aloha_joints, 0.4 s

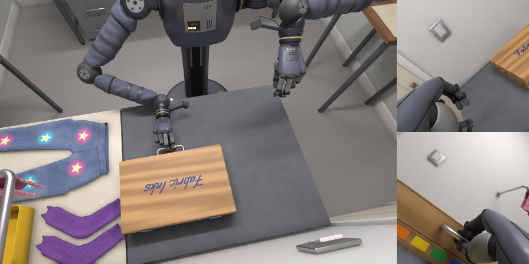R joints 37 51 -81 115 -59 -69 109, 552 -176 60, 87 3 -50, 50 2 87, 0, tips 15 46 122, 24 52 125, 4 48 122, -10 43 56, -22 42 51. L joints 109 63 -84 133 69 -81 67, 475 198 282, 17 -1 -98, -98 9 -17, 23, tips 15 -28 124, 24 -65 125, 6 -66 125, -10 -40 66, -21 -39 59. Torso joints 637. Base. Camera 855 -103 863, -41 5 -91, 14 99 -1
[1.897, 1.096, -1.471, 2.317, 1.197, -1.413, 1.161, 0.24, 0.015, -0.028, 0.124, 0.024, -0.065, 0.125, 0.006, -0.066, 0.125, -0.010, -0.040, 0.066, -0.021, -0.039, 0.059, 0.638, 0.886, -1.411, 2.010, -1.026, -1.196, 1.902, 0.00, 0.015, 0.046, 0.122, 0.024, 0.052, 0.125, 0.004, 0.048, 0.122, -0.010, 0.043, 0.056, -0.022, 0.042, 0.051, 0.637, 0.000, 0.000, 0.000]

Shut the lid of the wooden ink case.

[1.899, 1.098, -1.470, 2.322, 1.199, -1.415, 1.163, 0.79, 0.015, 0.002, 0.124, 0.024, -0.095, 0.125, 0.006, -0.095, 0.125, -0.010, -0.040, 0.066, -0.021, -0.039, 0.059, 0.631, 0.896, -1.411, 2.038, -1.022, -1.206, 1.885, 0.00, 0.015, 0.044, 0.123, 0.025, 0.055, 0.126, 0.004, 0.051, 0.122, -0.010, 0.043, 0.056, -0.021, 0.042, 0.051, 0.637, 0.000, 0.000, 0.000]
